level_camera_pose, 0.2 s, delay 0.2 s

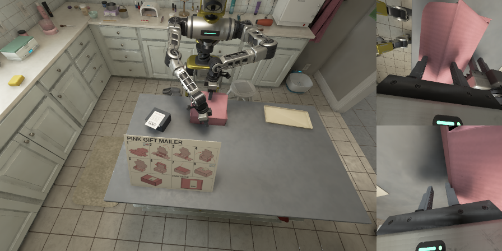R 137 791 556, 32 95 -4, 8 1 100, 30. L 153 697 700, 0 100 0, -8 0 -100, 56. Base. Camera 1715, 2 83 56, 100 -3 0
R534698389532595496508501600030 L538674425500600500492500400056 B500500500

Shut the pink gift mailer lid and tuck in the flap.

R534698389532595496509501600030 L538678425499598481492481402055
